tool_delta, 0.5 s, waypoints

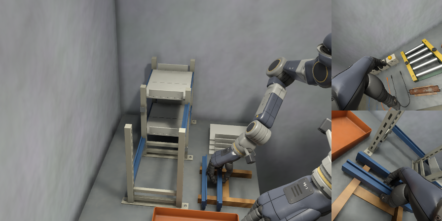R 211 921 1071, 0 100 0, -99 0 12, 15, tips 15 32 125, 24 62 126, 6 62 126, -10 40 66, -21 39 59. L 189 503 435, 0 100 0, 100 0 3, 96, tips 15 12 123, 21 -106 124, 4 -106 125, -13 -107 122, -28 -104 102. Base. Camera 1812, 1 51 86, 100 -1 0

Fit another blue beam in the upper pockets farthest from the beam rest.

R500500488500500500485t502518493i499491497m499491496r500500495l500500495 L500500500 B500500500
